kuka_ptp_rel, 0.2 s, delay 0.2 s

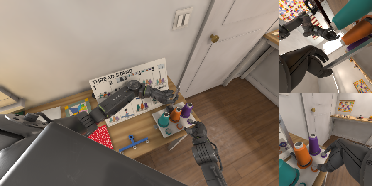R joints -13 23 -29 115 -19 -51 93, 425 -119 107, 35 48 -80, 82 -58 1, 26, tips 13 13 104, 13 65 105, 5 36 62, -8 34 56, -18 33 50. L joints 17 18 -28 77 -63 61 1, 511 7 203, 70 -71 -7, 70 71 -10, 27, tips 13 -19 104, 20 -59 105, 5 -59 105, -8 -34 56, -18 -33 50. Torso joints 882. Base. Head 23 56. Camera 119 27 740, 51 22 -83, 39 -92 0

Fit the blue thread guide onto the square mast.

R: PTP_REL {A1 3.33, A2 4.36, A3 -3.57, A4 1.26, A5 5.56, A6 0.74, A7 -5.39}
R: GRIP(25.3)
L: PTP_REL {A1 -4.68, A2 0.26, A3 1.71, A4 4.46, A5 1.19, A6 -5.57, A7 4.03}
